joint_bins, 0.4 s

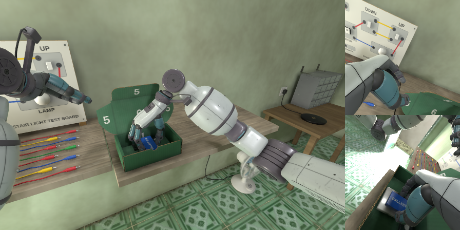R joints 101 17 -40 84 78 -95 -38, 807 33 857, 2 -1 -100, -1 100 -1, 42, tips 22 25 153, 30 87 154, 6 88 154. L joints 91 33 -12 103 52 -88 72, 874 228 1049, 26 -74 -62, -91 -40 9, 34, tips 21 -31 153, 30 -85 155, 6 -85 154. Torso joints 242. Base. Camera 298 191 1250, 79 -40 -46, -44 -90 2

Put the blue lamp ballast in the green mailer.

135 127 130 127 131 123 132 108 127 123 128 128 133 128 128 132 128 128 128 128 128 128 128 128 74 128 128 128 128 128 128 128 128 128 128 128 128 128
